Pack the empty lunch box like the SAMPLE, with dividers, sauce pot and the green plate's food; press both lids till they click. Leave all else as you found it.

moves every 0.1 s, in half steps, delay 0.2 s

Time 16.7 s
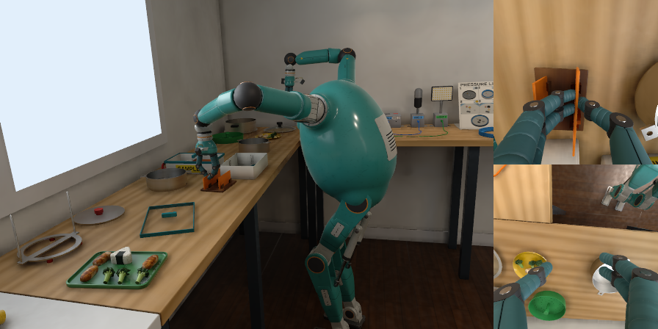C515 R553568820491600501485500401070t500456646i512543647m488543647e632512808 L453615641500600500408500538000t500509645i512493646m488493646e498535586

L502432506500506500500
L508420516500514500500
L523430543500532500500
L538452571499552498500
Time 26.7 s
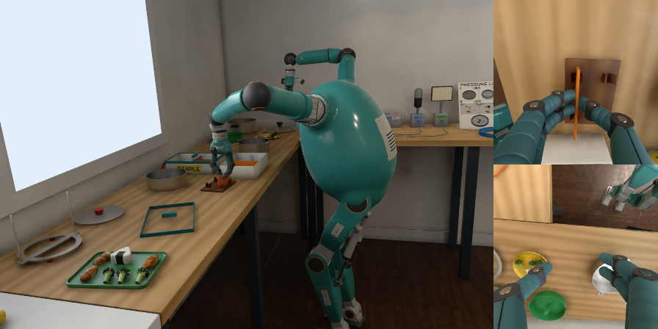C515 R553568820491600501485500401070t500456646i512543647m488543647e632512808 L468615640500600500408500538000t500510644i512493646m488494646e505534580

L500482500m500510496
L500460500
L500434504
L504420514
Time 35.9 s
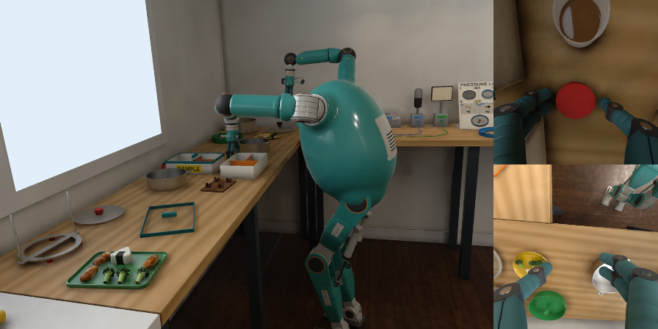C515 R553568819491600501485500401070t500456646i512543647m488543647e632512808 L475625743500600500529500596069t500544646i512457647m488457647e475550670

Lt500495500i500505500m500505500
Lt500495500i500505500m500505500
Lt500495500i500505500m500505500
Lt500495500i500505500m500505500
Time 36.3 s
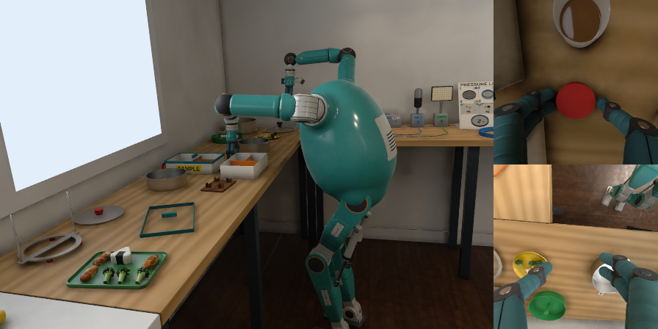C515 R553568819491600501485500401070t500456646i512543647m488543647e632512808 L475625743500600500529500596061t500539646i512461647m488462647e475550670

Lt500495500i500505500m500505500
Lt500495500i500505500m500505500
Lt500499500i500501500m500501500
Lt500494498i500503499m500504499
Lt500489498i500507499m500507499
Lt500485496i500510498m500510498
Lt500486497
Lt500486497i500511498m500511498
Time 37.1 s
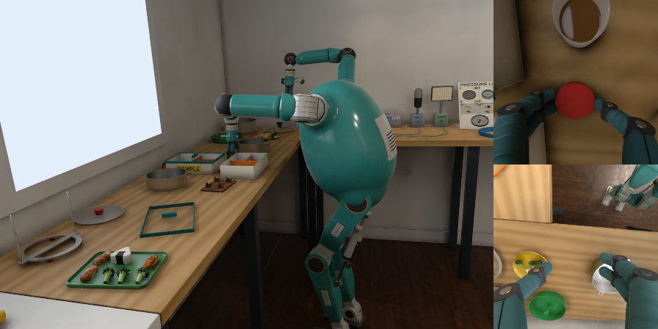C515 R553568820491600501485500401070t500456646i512543647m488543647e632512808 L475625743500600500529500596052t500535645i512466646m488466646e475550670

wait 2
L500484500
L496462500
L475436506
L451424513
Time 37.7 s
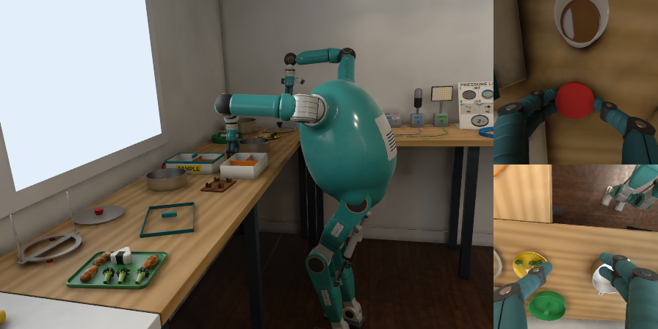C515 R553568820491600501485500401070t500456646i512543647m488543647e632512808 L475623743500600500529500596051t500534645i512466646m488466646e475549670

L426436522
L412460526
L425482520
L451494513
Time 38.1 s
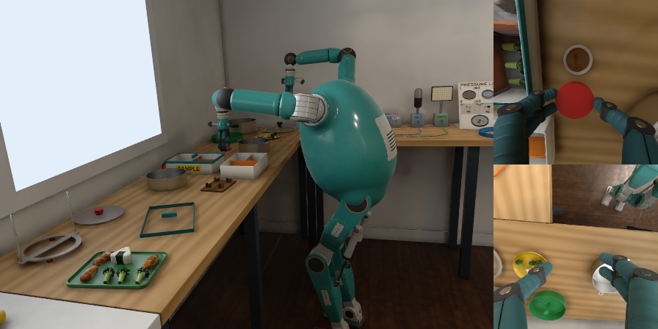C515 R553568819491600501485500401070t500456646i512543647m488543647e632512808 L463609746500600500529500596051t500534645i512466646m488466646e476544672

L477498508
hold
L500500500
hold
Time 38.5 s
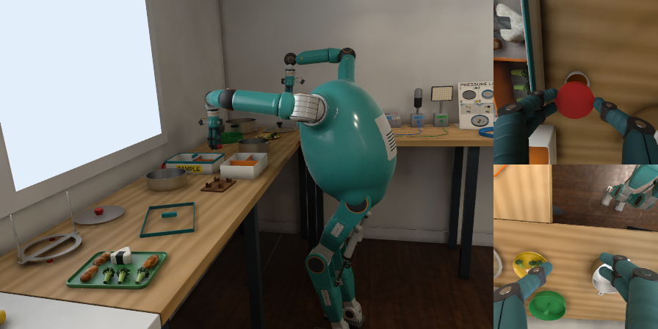C515 R553568820491600501485500401070t500456646i512543647m488543647e632512808 L453607749500600500529500596051t500534645i512466646m488466646e479545678

L500504500
L497514502
L493524507498500501500
L491532508
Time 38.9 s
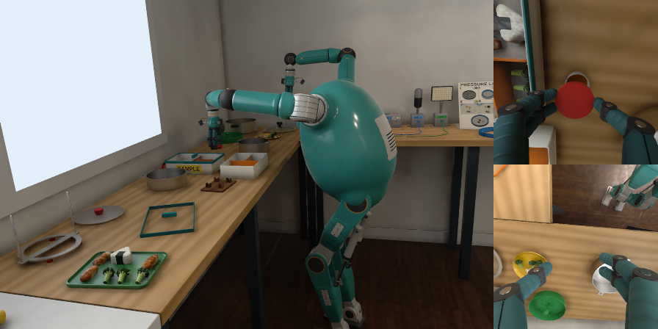C515 R553568819491600501485500401070t500456646i512543647m488543647e632512808 L453608749500600500529500596051t500534645i512466646m488466646e479545678

L491534508499500503500
L493530504499500503500
L498522501
L500518500
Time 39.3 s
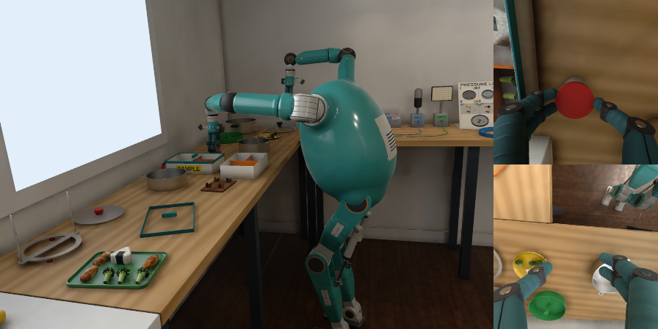C515 R553568820491600501485500401070t500456646i512543647m488543647e632512808 L452615751499600499529501596051t500534645i512466646m488466646e480549681

L500516500
hold
hold
hold
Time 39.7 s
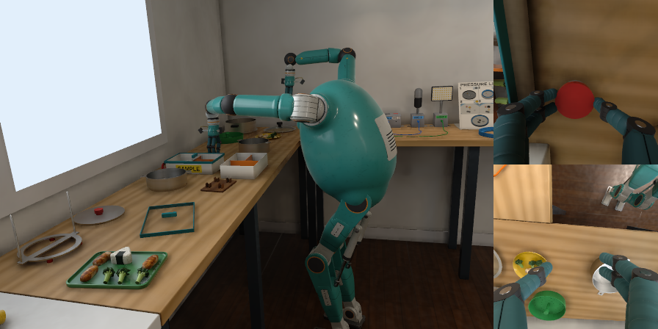C515 R553568820491600501485500401070t500456646i512543647m488543647e632512808 L451618751498600499529501596051t500534645i512466646m488466646e480552682

Lt500490498i500509499m500509499
Lt500497500i500503500m500503500
Lt500501500i500499500m500499500
Lt500502500i500498500m500498500
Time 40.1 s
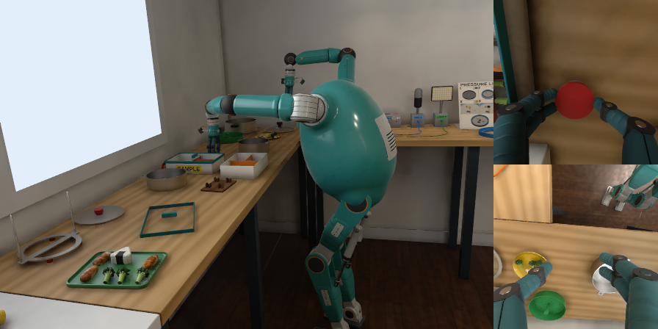C515 R553568820491600501485500401070t500456646i512543647m488543647e632512808 L451618751498600499529501596051t500534645i512466646m488466646e480552682

Lt500503500i500497500m500497500
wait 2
Lt500501500
L500498500t500501500
L499486498501500497500
L498474497502500496500t500496500i500504500m500504500
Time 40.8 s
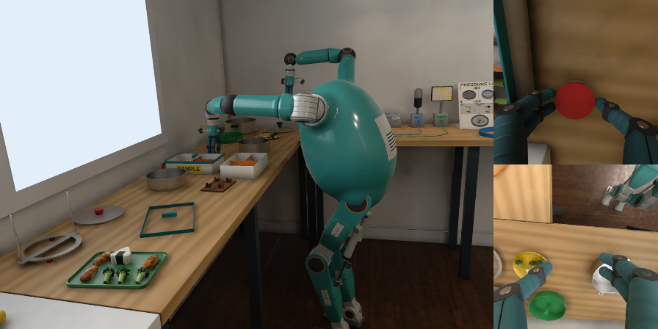C515 R553568820491600501485500401070t500456646i512543647m488543647e632512808 L451618751498600499529501596058t500538645i512462646m488463646e480552682

L499480498t500488500i500512500m500512500
Lt500488500
Lt500493500i500508500m500507500
Lt500496499i500503499m500503499
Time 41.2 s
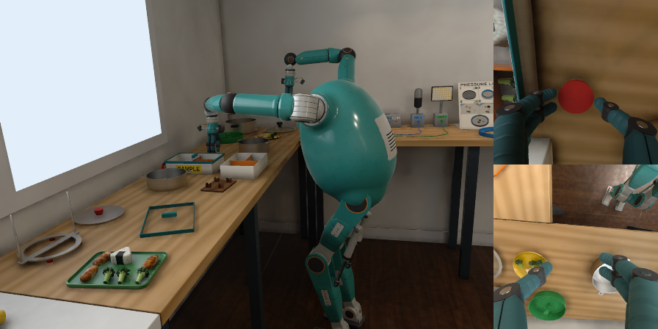C515 R553568819491600501485500401070t500456646i512543647m488543647e632512808 L451615750500600500529500596051t500534646i512466647m488466647e479550681

Lt500497500i500503500m500503500
Lt500497500i500502500
Lt500493498i500506499m500506499
Lt500499500i500501500m500501500
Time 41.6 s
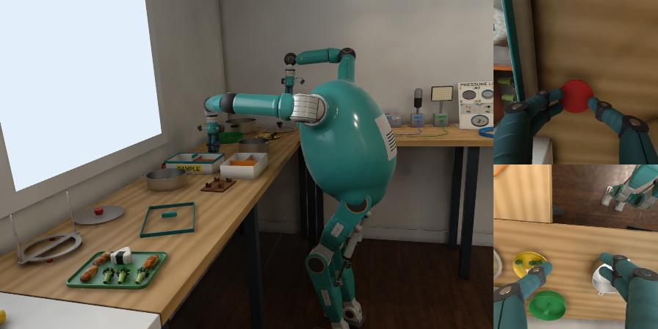C515 R553568820491600501485500401070t500456646i512543647m488543647e632512808 L451615750500600500529500596034t500525645i512474646m488474646e479550681

Lt500494499i500504499m500504499
Lt500502501i500500501m500500501
L500506500
L500510500m500499501
L500508500
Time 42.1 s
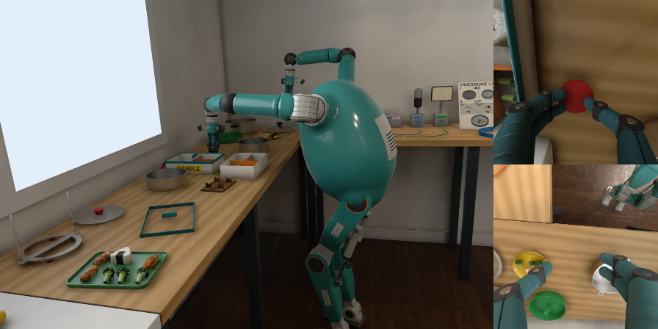C515 R553568820491600501485500401070t500456646i512543647m488543647e632512808 L451615750500600500529500596026t500521645i512478646m488478646e479550681

hold
Lt500502500i500499500m500499500
hold
L500508500t500502501
L500512500
L500518500t500502501
L499524498499500498500m500498501
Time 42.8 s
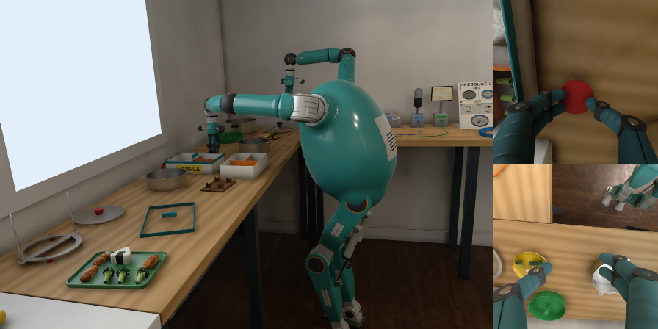C515 R553568819491600501485500401070t500456646i512543647m488543647e632512808 L451615750500600500529500596028t500523645i512478646m488478646e480550681

L499528498t500503501i500499501
L499532498
L500536500
hold
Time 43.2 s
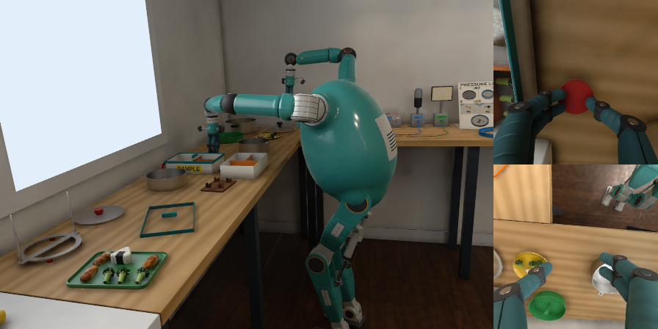C515 R553568819491600501485500401070t500456646i512543647m488543647e632512808 L451616750500600501529499596029t500523645i512477646m488477646e480551682

L499536498t500504502
hold
Li500499502
Lm500498502
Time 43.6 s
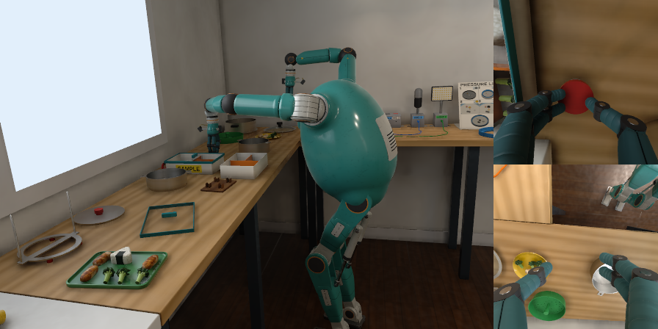C515 R554569819491600501485500401070t500456646i512543647m488543647e632512808 L451616750500600501529499596029t500523645i512477646m488477646e480551682

Lt500505502
L499532498t500510502i500493502m500492502
L499514498t500521501i500482501m500482501
L500494500t500529501i500474501m500473501
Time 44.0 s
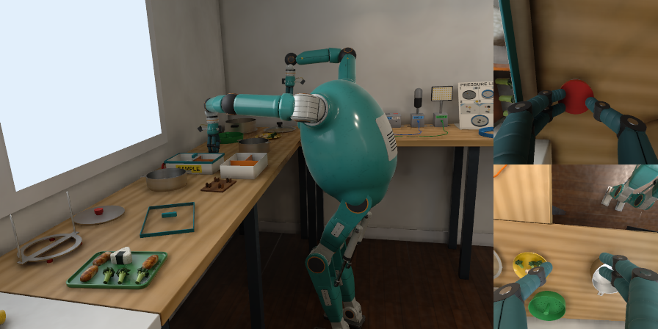C515 R553568819491600501485500401070t500456646i512543647m488543647e632512808 L451616750500600501529499596028t500523645i512478646m488478646e480551682

L500486500t500527500i500472500m500472500
L500480500t500508499i500487499m500487499
Lt500496499i500501499m500502499
Lt500492500i500507500m500507500
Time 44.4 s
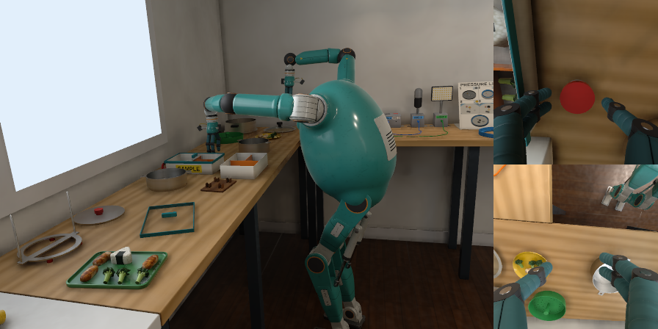C515 R553568820491600501485500401070t500456646i512543647m488543647e632512808 L451614750500600500529500596080t500550646i512453647m488453647e480550682

Lt500494500m500507500
L500502500
L502504499
L503514501
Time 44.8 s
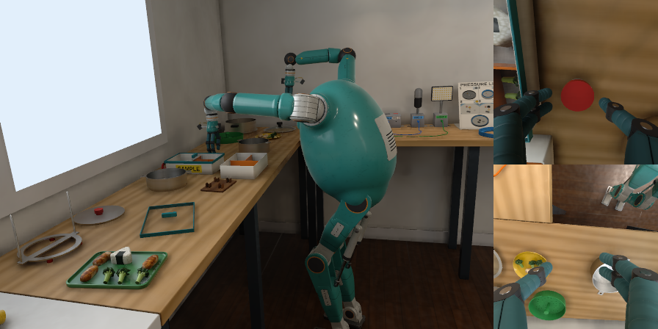C515 R553568820491600501485500401070t500456646i512543647m488543647e632512808 L451613750500600500529500596068t500543646i512458647m488458647e480549681

L503526505
L503528505
L501524502
L502514499
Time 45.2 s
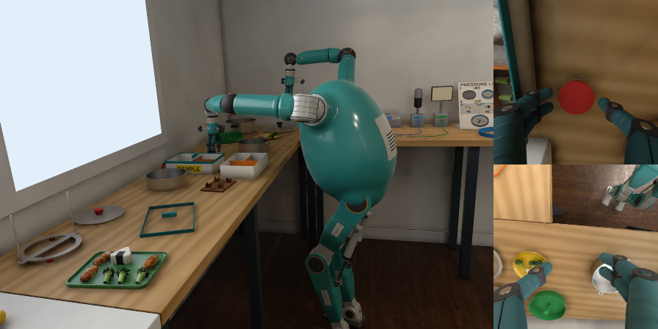C515 R553568819491600501485500401070t500456646i512543647m488543647e632512808 L452616751500600500529500596067t500542646i512458647m488459647e480551682

hold
hold
L500502500t500497500i500504500m500504500
Lt500496500i500505500m500505500
Lt500496500m500505500
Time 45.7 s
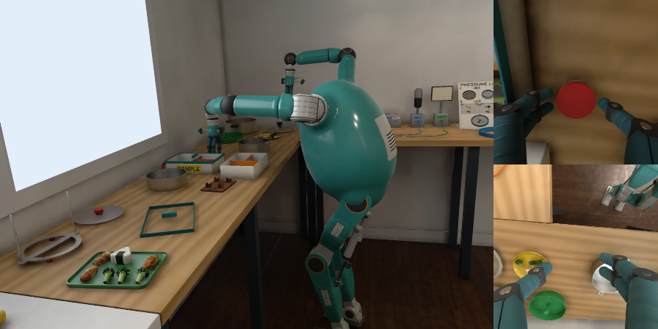C515 R553568819491600501485500401070t500456646i512543647m488543647e632512808 L452618751500600500529500596067t500542646i512458647m488459647e480552682

Lt500495500i500505500m500505500
Lt500495500i500505500m500505500
Lt500495500i500505500m500505500
Lt500499500i500505500m500505500
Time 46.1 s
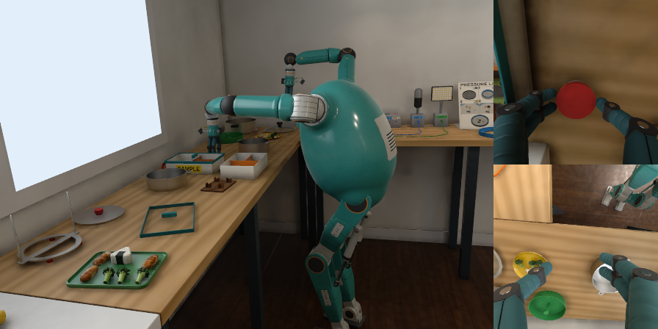C515 R553568820491600501485500401070t500456646i512543647m488543647e632512808 L452619751500600500529500596056t500537646i512464647m488465647e480552682

Lt500497499i500502499m500502499
Lt500491499i500506499m500505499
Lt500485497i500509498m500508498
Li500510498m500510498
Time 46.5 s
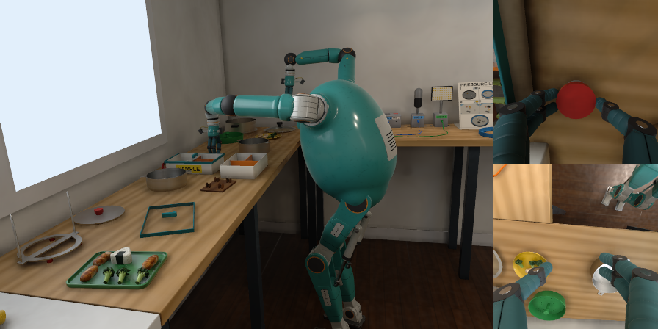C515 R553568819491600501485500401070t500456646i512543647m488543647e632512808 L452619751500600500529500596053t500537646i512466647m488467647e480552682

Lt500486497i500511498m500511498
hold
hold
L500480500t500486497
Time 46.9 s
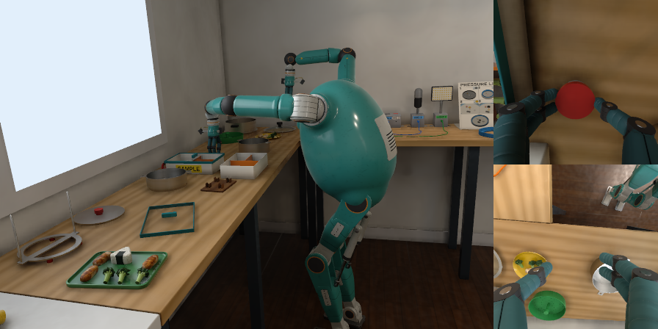C515 R553568820491600501485500401070t500456646i512543647m488543647e632512808 L452619751500600500529500596051t500535645i512467647m488467646e480552682

L505456497
L521426481501500502500
L542410461
L563420443
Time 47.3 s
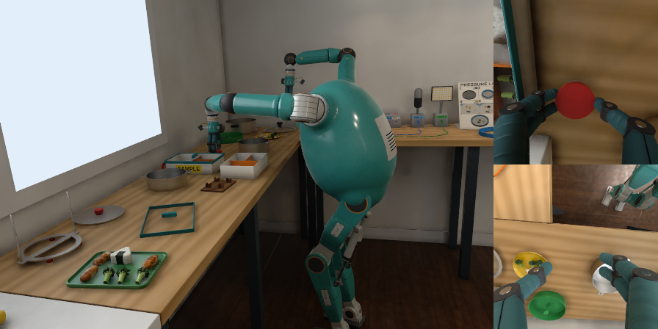C515 R553568820491600501485500401070t500456646i512543647m488543647e632512808 L453612750500600500529500596051t500535645i512466647m488467646e480550681

L578446429
L588472419
L597488414
L597500414e494480421
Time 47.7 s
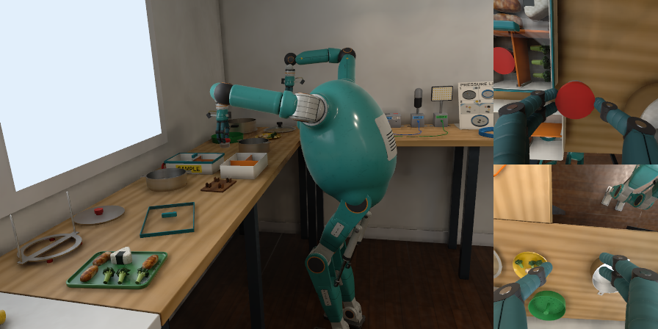C515 R553568820491600501485500401070t500456646i512543647m488543647e632512808 L467597737499600501529500596051t500535645i512466647m488467646e475538665

L599504413e500480429
L597508414e503482434
L592514417499502498500
L571518437
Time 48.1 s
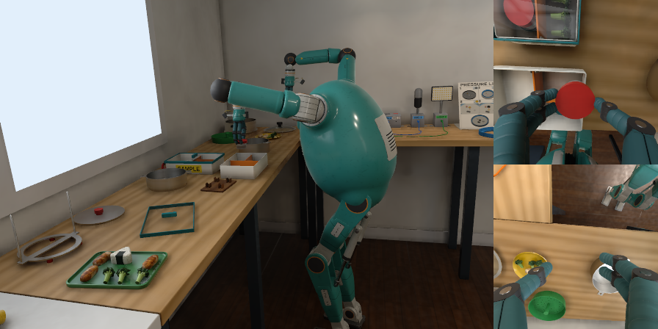C515 R553569820491600501485500401070t500456646i512543647m488543647e632512808 L489597718499600501529500596051t500535645i512467647m488467646e473533646

L546518461
L523512480
hold
hold
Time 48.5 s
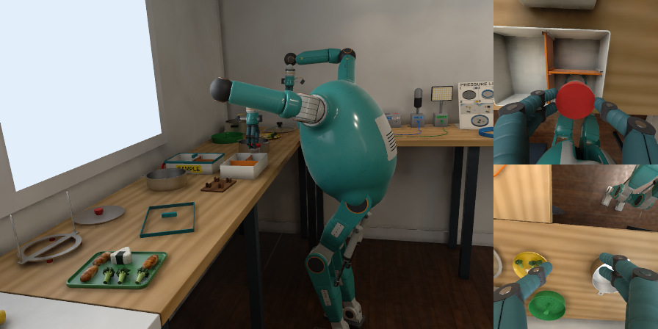C515 R553568819491600501485500401070t500456646i512543647m488543647e632513808 L502600706499600501530500595051t500534645i512466647m488467646e474532637

hold
L502514503499500498500
L504528507
L503542505
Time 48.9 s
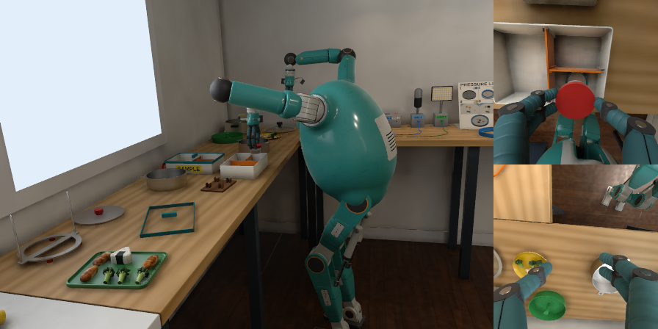C515 R553568819491600501485500401070t500456646i512543647m488543647e632512808 L502601705499600500530500595051t500535645i512466647m488467646e474532637

L501548502
L500544500
L499534498
L500528500
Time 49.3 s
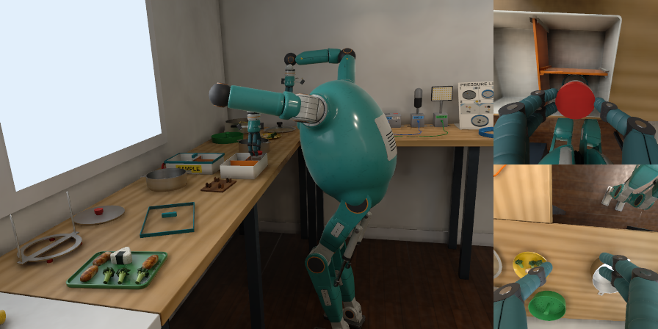C515 R553568820491600501485500401070t500456646i512543647m488543647e632512808 L503610706500600500530500595051t500535645i512467647m488467646e472537639

L500522500
L500518500
L502516499
L502510499e500498500
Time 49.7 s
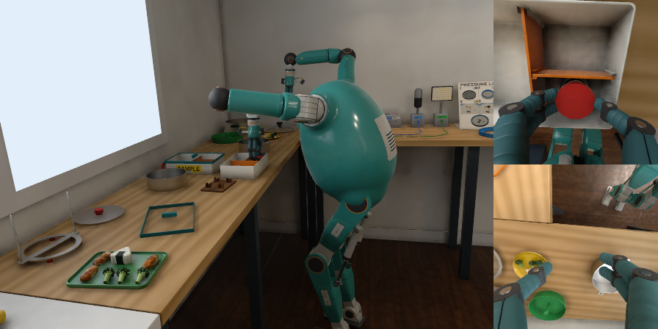C515 R553568820491600501485500401070t500456646i512543647m488543647e632512808 L503616706500600500530500595051t500535645i512467647m488467646e471541640

hold
hold
hold
hold
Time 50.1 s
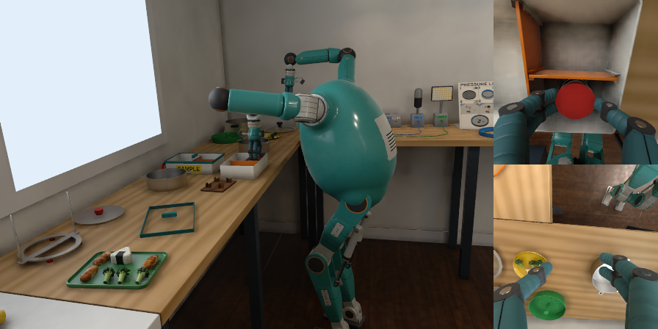C515 R553568820491600501485500401070t500456646i512543647m488543647e632512808 L503617706500600500530500595051t500535645i512466647m488467646e471541641

Lt500492498i500507499m500507499
Lt500499500i500501500m500501500
Lt500501500i500499500m500499500
Lt500502500i500497500m500497500
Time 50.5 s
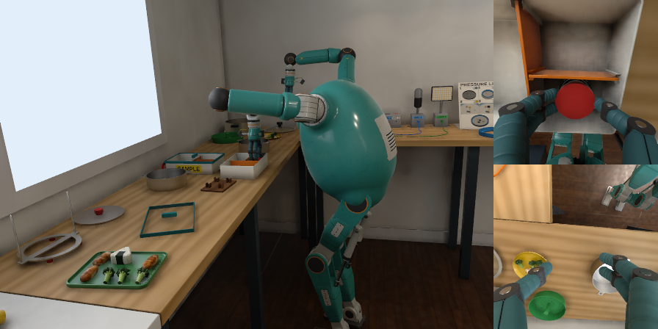C515 R553568820491600501485500401070t500456646i512543647m488543647e632512808 L503617706500600500530500595051t500535645i512466647m488467646e471541641

Li500498500m500498500
hold
hold
hold
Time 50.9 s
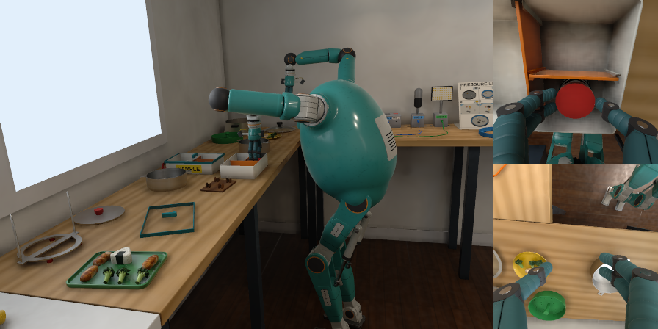C515 R553568820491600501485500401070t500456646i512543647m488543647e632512808 L503617706500600500530500595056t500537645i512464647m488464646e471541641

L498482501
L497462499
L491444494500496500500
L479440482500494500500t500496500i500504500m500504500
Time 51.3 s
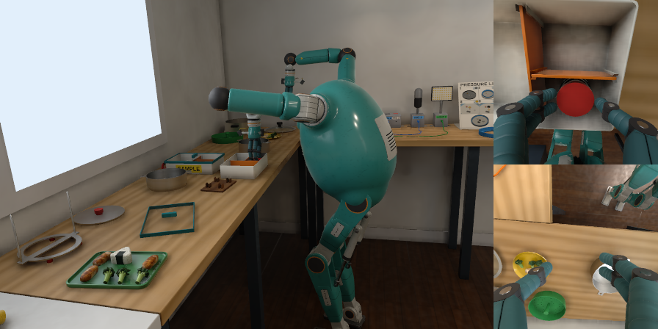C515 R553568820491600501485500401070t500456646i512543647m488543647e632512808 L503615706500600500530500595056t500537645i512464647m488464646e471540640

L451452460500486500500t500488500i500512500m500512500
L424472437499478498500t500494500i500504500m500504500
L413488423499474498500t500496499i500504499m500503499e526494400
L408496416500472500500t500497500i500504500m500503500e534496405
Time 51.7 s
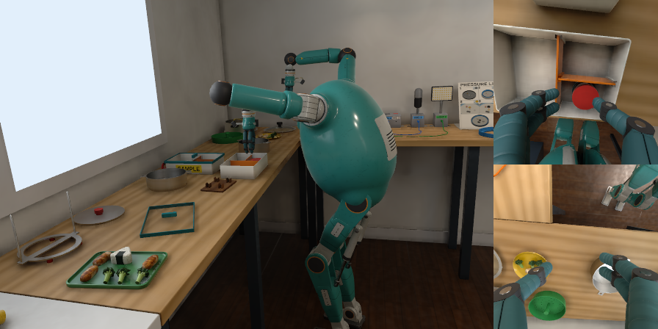C515 R553569820491600501485500401070t500456646i512543647m488543647e632512808 L495604700500600500522500597044t500531646i512470647m488470647e474534631

L412498411498470501500t500496500i500504500m500503500e538500407
L417500408498468501500t500492498i500507499m500507499e540502417
L419502404498466501500t500498500i500503500m500502500e543502422
L425500401498464501500t500497500i500503500m500502500e544502431
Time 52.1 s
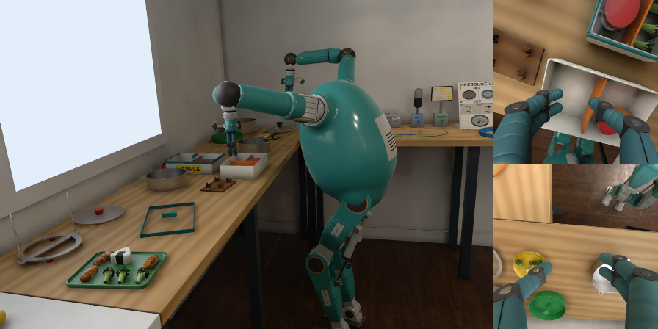C515 R553568820491600501485500401070t500456646i512543647m488543647e632512808 L475602681500600500500500600036t500527645i512474647m488473646e480534610

L431500397498464501500t500494499i500506499m500505499e545502438
L435500392500464500500t500499500i500501500m500501500e549496443
L445500388501464502500t500502501i500498501
L454500384499462503500i500497501m500498501
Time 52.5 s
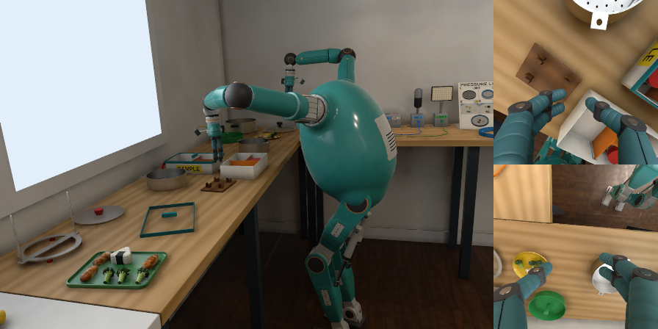C515 R553568820491600501485500401070t500456646i512543647m488543647e632512808 L459603659501600500474500596026t500521644i512479646m488477646e490535594

L466504381498462501500
L477504379498462501500i500499500
L489506379498462501500
L499506377498460501500
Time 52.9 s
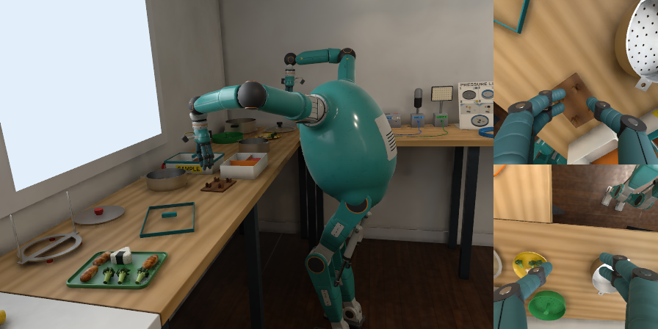C515 R553568820491600501485500401070t500456646i512543647m488543647e632512808 L449603633500600500447500585031t500524646i512477647m488476646e501534583

L512508378500462500500
L524508378500462500500
L535508380498462501500e569496470
L544508384497462499500e571500473
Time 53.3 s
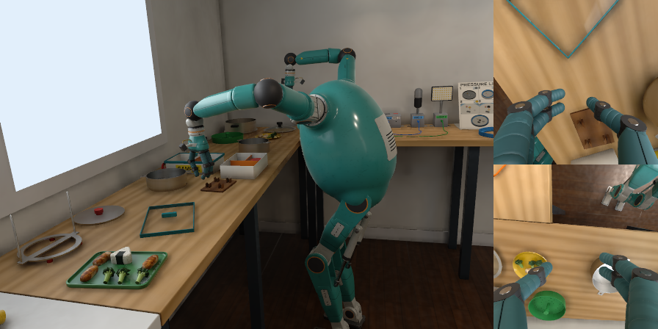C515 R553568820491600501485500401070t500456646i512543647m488543647e632512808 L450605606500600501425500566031t500525646i512476647m488476646e515532575

L550508389500464500500e570496479
L558508391500466500500e572492482
L566506396500466500500e572492487
L573508399499466498500e570494491
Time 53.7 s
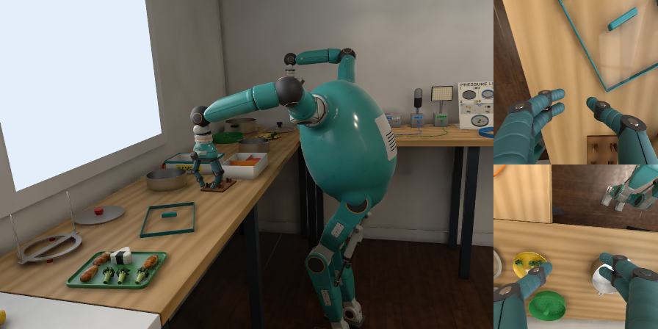C515 R553568820491600501485500401070t500456646i512543647m488543647e632513808 L460606581500600500409500542031t500525646i512476647m488476646e530531569

L577508401499468498500e571496495
L577504405498470501500e567498497
L571504419500476500500e552492503
L562504429500480500500e524458515
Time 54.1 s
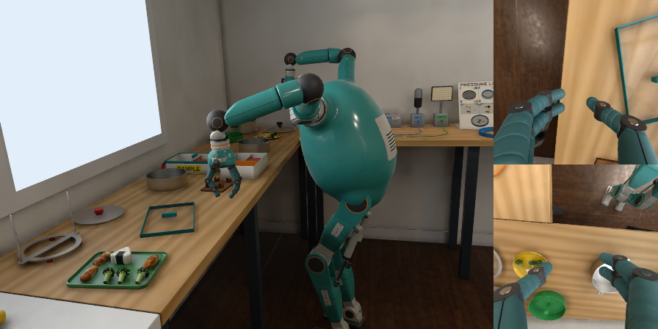C515 R553569820491600501485500401070t500456646i512543647m488543647e632512808 L476608558500600500402500518031t500525646i512476647m488476646e546530567

L552504440499484498500e500438526
L539500453497488499500e492450524
L525500469498492501500e494470516
L514500484500496500500
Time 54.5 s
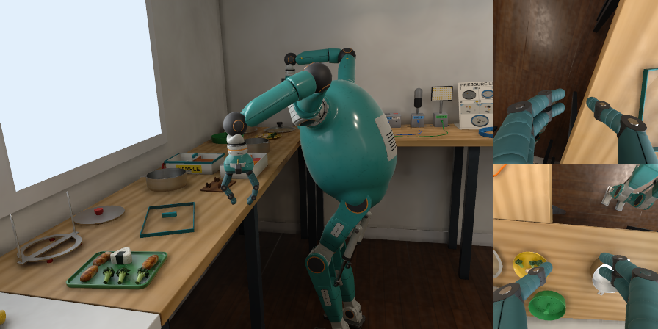C515 R553568820491600501485500401070t500456646i512543647m488543647e632512808 L489609543500600500400500504031t500525646i512476647m488476646e553523570

hold
hold
hold
hold
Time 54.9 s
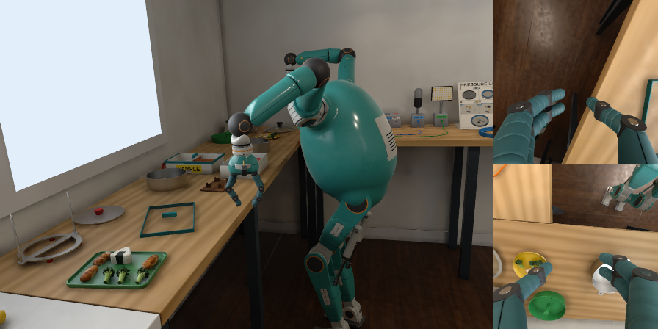C515 R553568819491600501485500401070t500456646i512543647m488543647e632512808 L491609540500600500400500501031t500525646i512476647m488476646e552519572

hold
B500503499
B499510497
B498518495
B498525493
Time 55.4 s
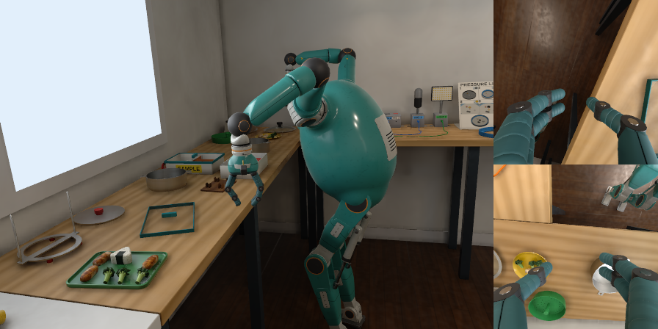C515 R553569819491600501484500401070t500456646i512543647m488543647e632512807 L491609540500600500400500501031t500525646i512476647m488476646e551519571

B497529491
B497531491
B497531491
B498527492
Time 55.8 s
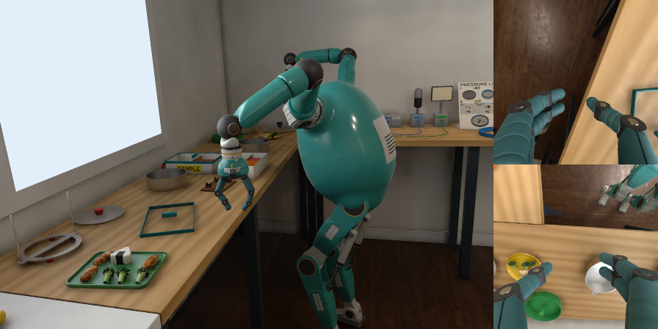C515 R551568809491600501482500402070t500456646i512543647m488543647e630512798 L483609532500600500400500504031t500525646i512476647m488476646e545519563

B498523493
B499516495
B499508498
hold
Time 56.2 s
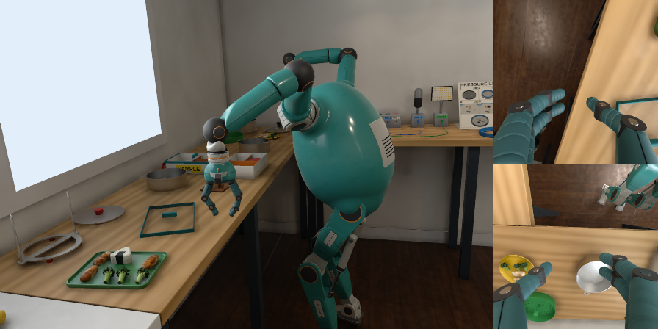C515 R549568799491600502480500402070t500456646i512543647m488543647e628512785 L474609524500600500400500506031t500525646i512476647m488476646e537519553

hold
B500501499
B500503499
B500504499
